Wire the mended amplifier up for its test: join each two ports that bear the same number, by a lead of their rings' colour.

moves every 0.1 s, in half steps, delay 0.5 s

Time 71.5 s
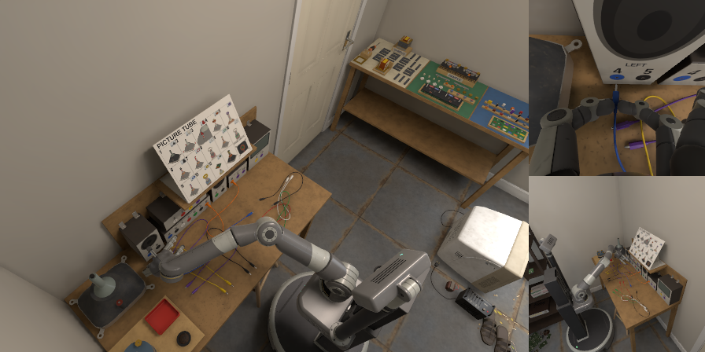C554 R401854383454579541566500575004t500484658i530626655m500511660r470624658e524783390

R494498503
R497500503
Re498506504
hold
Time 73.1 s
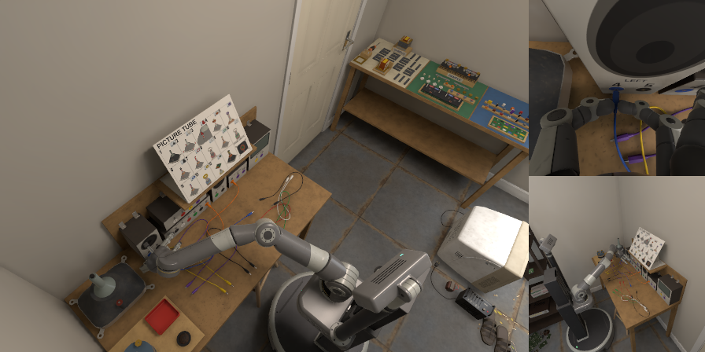C554 R397854387453579540565501576004t500484658i530626655m500511660r470624658e522787390

R492500518
hold
hold
hold
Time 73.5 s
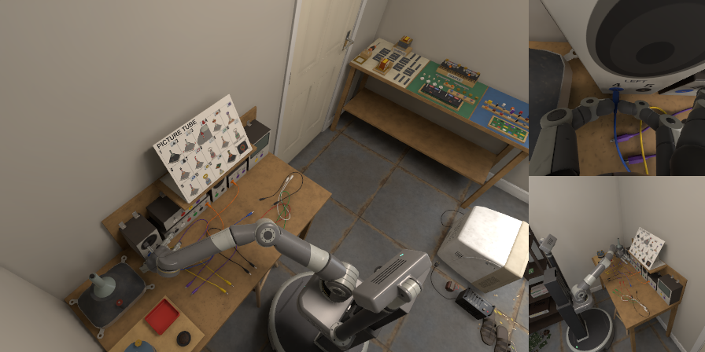C554 R397854387453579540565501576004t500484658i530626655m500511660r470624658e522787390

R498500510t500517488i500500499m500473481r500501499
R498500504t500506497i500499500m500490495
R499500501t500499500i500501500m500501500r500501500
R499500501t500498500i500499501m500502500
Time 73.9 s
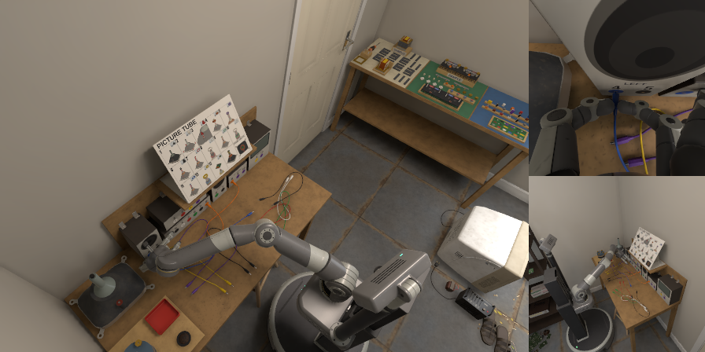C554 R396854388453579540566501575004t500484659i530627655m500511660r470624658e522787390

Rt500496500i500498502m500504500r500501499
R501498501t500495500i500499502m500505500
R506488497501500501500t500494499m500509500r500501499
R507474490i500498502m500507500
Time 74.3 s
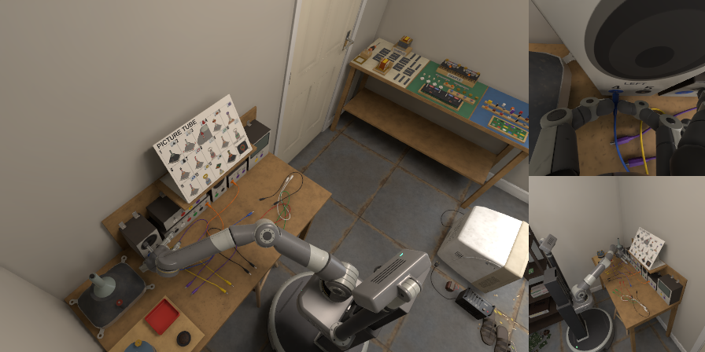C554 R396854388453579540566501575004t500484659i530626655m500511660r470623658e522787390

R513460488503502503500
R516452485505502506500t500499500i500499501
R516458488505502506500r500503497
R510470491e507484499
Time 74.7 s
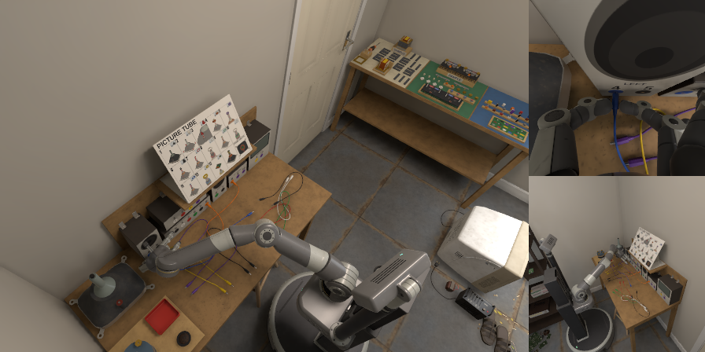C554 R396854388453578541566501575012t500480659i530626655m500515660r470622659e522787390

R504486496e503496500
Re499500499
hold
hold
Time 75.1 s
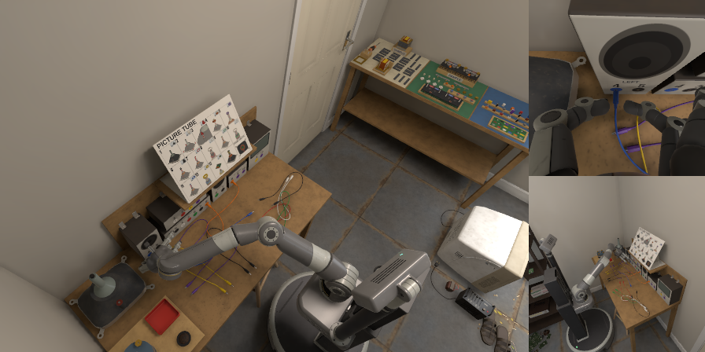C554 R399845385451575544567501574021t500476658i530625657m500521660r470622659e525781389

R501500499
Rt500493508m500508507
Rt500474518m500529518
Rt500449520m500547519r500504496
Rt500443511m500554510
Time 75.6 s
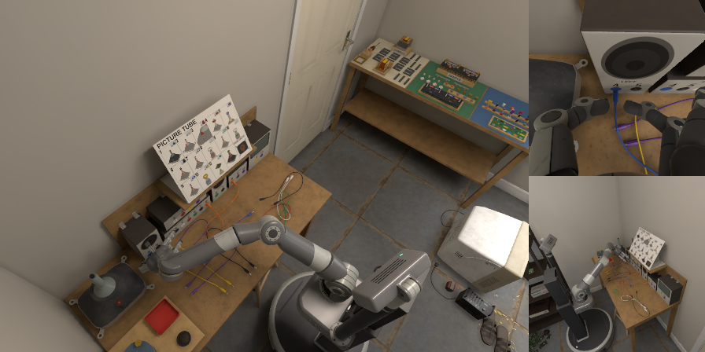C554 R400842384451575544567501574021t500476658i530625657m500521660r470622659e526778389

hold
Rt500475496m500524497
Rt500488497
hold
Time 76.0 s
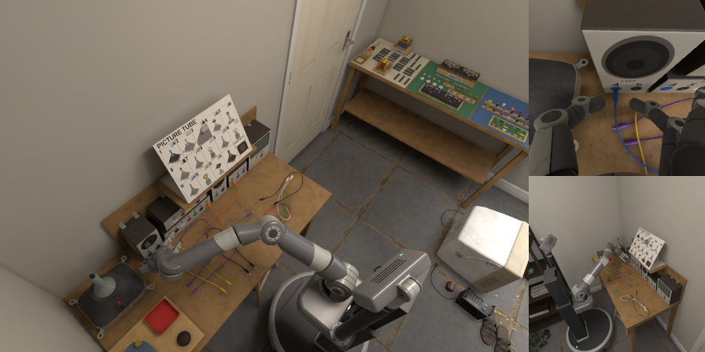C554 R400842384451575544567501574053t500462671i530625657m500539674r470622659e526778389

Rt500503500m500499499
Rt500506501m500489503
Rt500527508m500477507
Rt500534508m500476505
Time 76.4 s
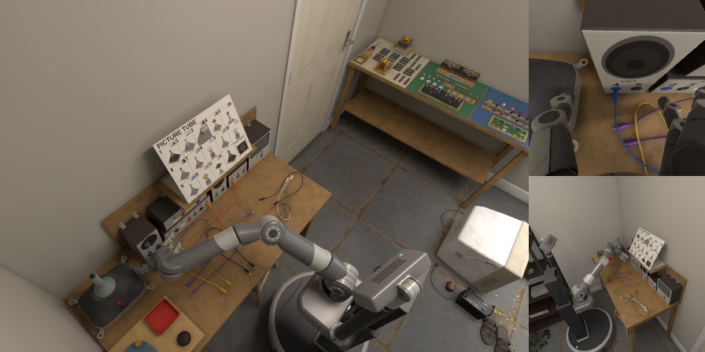C554 R400842384451575544567501574152t500411677i530625657m500587679r470622659e526778389

Rt500531506m500476504
Rt500521502m500476502
Rt500515500m500476501
Rt500513499m500477499
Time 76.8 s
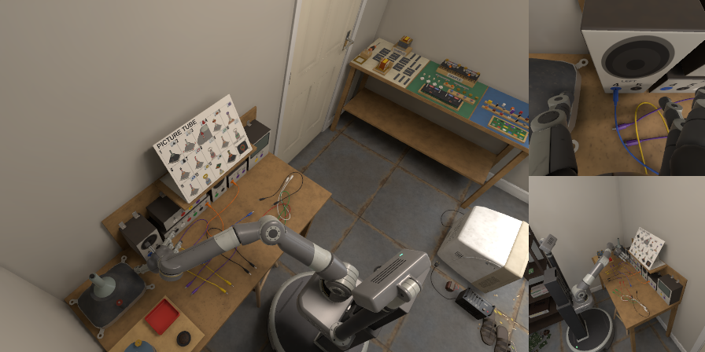C554 R400842384451575544567501574150t500412677i530625657m500586679r470622659e526778389

Rt500513498m500483498
Rt500514496m500488497
Rt500514495m500491497
Rt500514494m500493497
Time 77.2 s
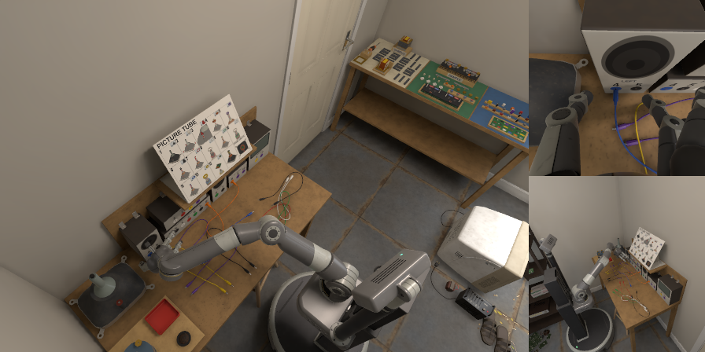C554 R400842384451575544567501574083t500446685i530625657m500553685r470622659e526778389

Rt500512494m500493496
Rt500509496m500493497
R499504501
R496512504503500500500
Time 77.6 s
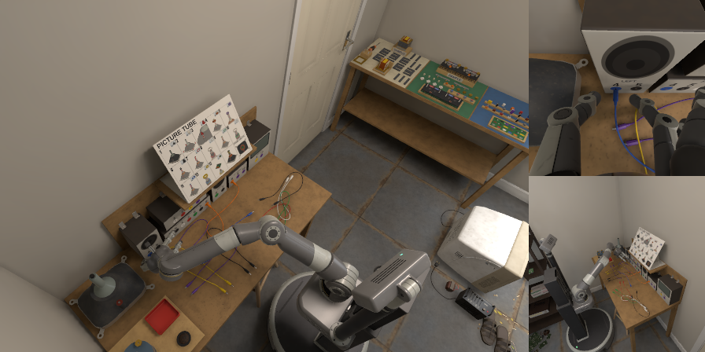C554 R400842384451575544567501574046t500461682i530625657m500531683r470622659e526778389

R493524507
R491532508
R491536508501502501500
R493536507
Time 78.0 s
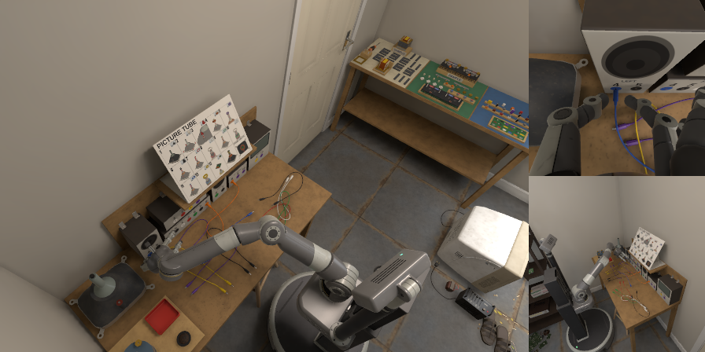C554 R400842384451575544567501574024t500475676i530625657m500523679r470622659e526778389

R497526503
R500516503
R500508500
hold
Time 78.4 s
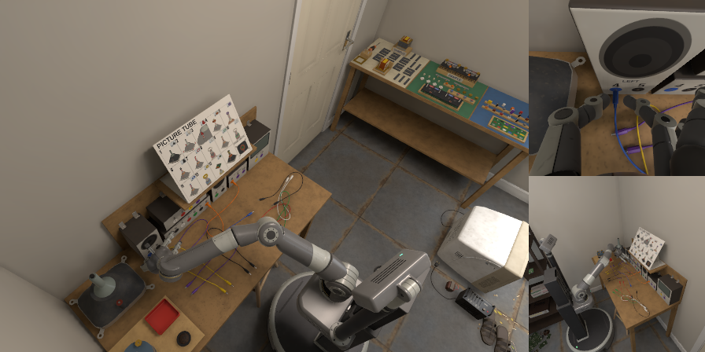C554 R398848386451574545568500574022t500476676i530625657m500521678r470622659e524781389

hold
hold
Rt500505500m500494500r500502498
hold
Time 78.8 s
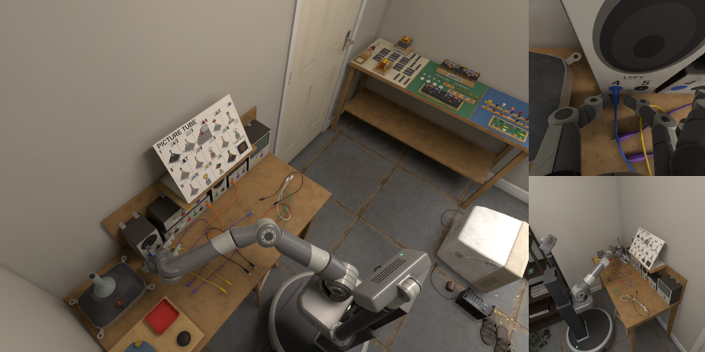C554 R398853386451574546568500573021t500476676i530625657m500521678r470622659e523784388

Rt500505500m500494500
Rt500505500m500494499r500503497
Rt500502500m500494500
Rt500499500m500498500
Rt500513494i500497503m500480490r500502498
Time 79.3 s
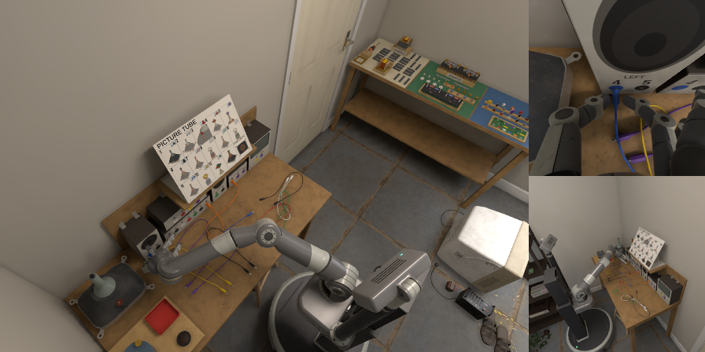C554 R398853386451574546568500573017t500478676i530625657m500519679r470622660e523784388

Rt500527486i500493506m500461476r500499501
Rt500537479i500493506m500450463r500495504
Ri500492506m500451464r500493505
Ri500492506r500492506
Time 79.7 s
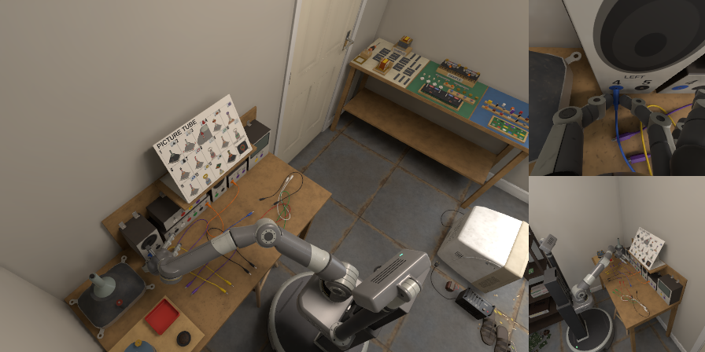C554 R398853386451574546568500573009t500481676i530625657m500514679r470621661e523784388

Rt500534480i500492506r500492505
Ri500492505r500492505
Ri500492505r500494504
Ri500492505r500493504
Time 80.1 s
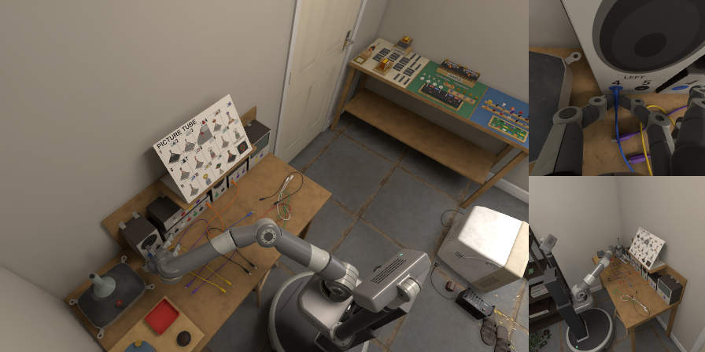C554 R397853386451574546568500573004t500484675i530619662m500512677r470617664e523784389

Ri500517487r500516488
hold
Ri500518486r500518486
Rr500510491
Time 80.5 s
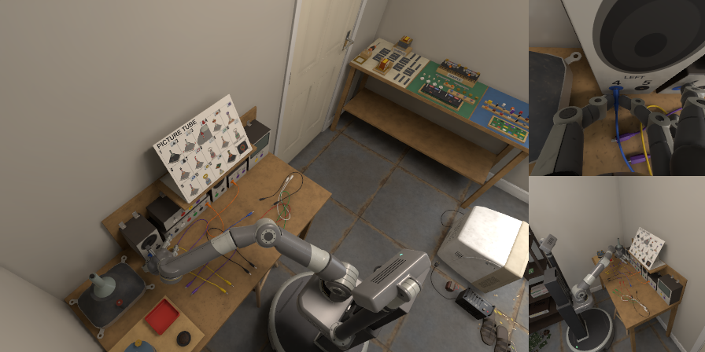C554 R397853386451574546568500573004t500484675i530610668m500512677r470608670e523784388

hold
hold
hold
hold
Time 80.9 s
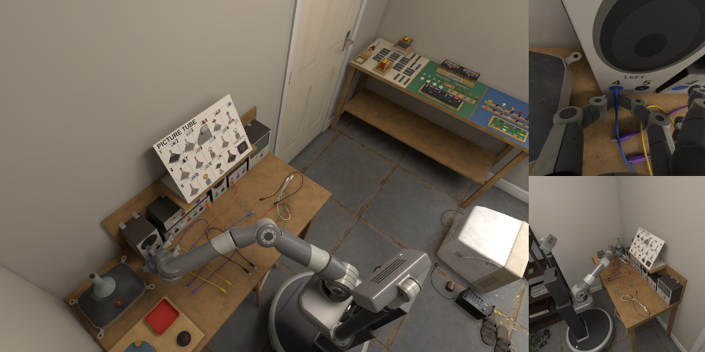C554 R397853386451574546568500573004t500484675i530621660m500512677r470619662e523784388

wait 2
R498498507
R495498513
R492498515
R492496518
R491498517
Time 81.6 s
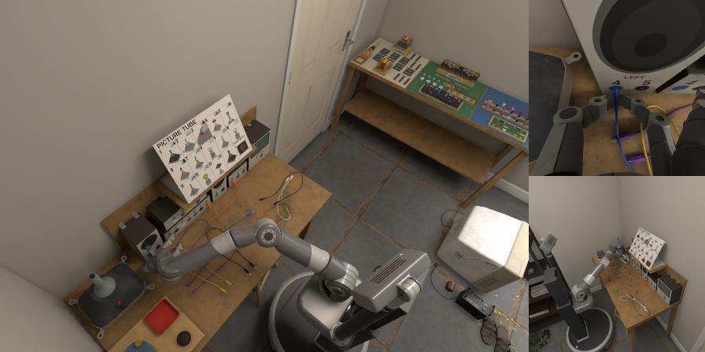C554 R397853386451574546568500573004t500484675i530626656m500512677r470626655e523784388

R491498517
R494498517
hold
R497498511t500526486m500460475
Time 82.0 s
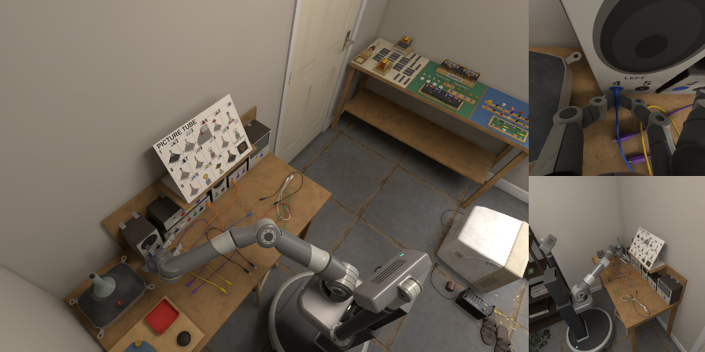C554 R397853387451574545568500574004t500485674i530626656m500512677r470626655e523785388

R497498508t500509496m500485494
R498498507t500499500m500500501
R498498504t500498500m500502500
R500498500t500497500m500503500
R504494496t500497500m500503499e501500504
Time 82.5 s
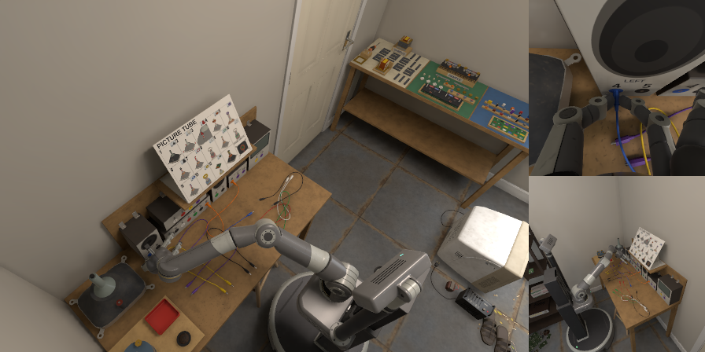C554 R397853387451574545567500574004t500485674i530626656m500512677r470626655e522785389

R513488491t500494501m500507500r500499501
R522476483i500499501
R528464474t500497501
R532460470r500499501
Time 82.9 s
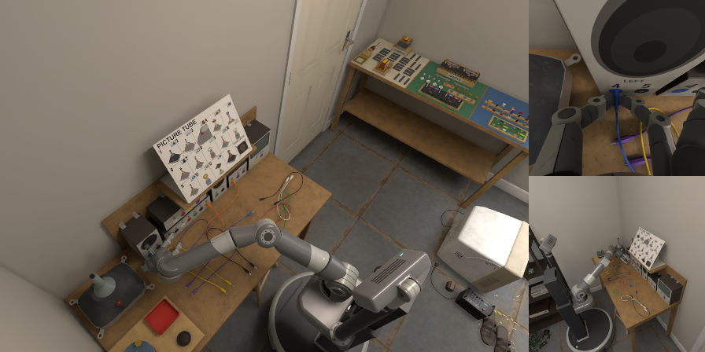C554 R397853387451574546568500574007t500482675i530626656m500513678r470626655e522785388

R532462473
R525470483
R515482489
R507494496
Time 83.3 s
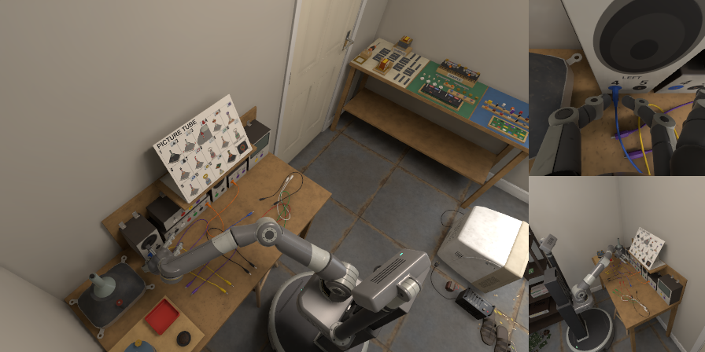C554 R399850385451574546568500573019t500477675i530626656m500520678r470625656e524782389

R501498499
hold
hold
Rm500501500
